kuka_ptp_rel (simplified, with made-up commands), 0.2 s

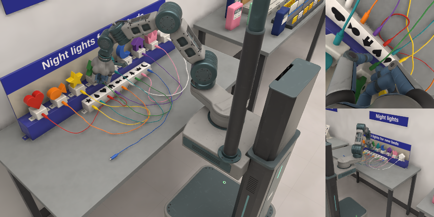R joints 15 -47 28 94 5 42 -64, 645 200 112, 27 9 -96, -5 100 8, 18, tips 0 -39 157, -16 0 127, 0 -2 145, 22 0 96. Torso joints 576. Base. Camera -391 924 1056, 49 -56 -67, -75 -66 0

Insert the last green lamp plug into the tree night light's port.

PTP_REL {A1 -0.03, A2 -0.44, A3 -0.96, A4 0.56, A5 0.22, A6 0.39, A7 0.28}
GRIP(2.2)
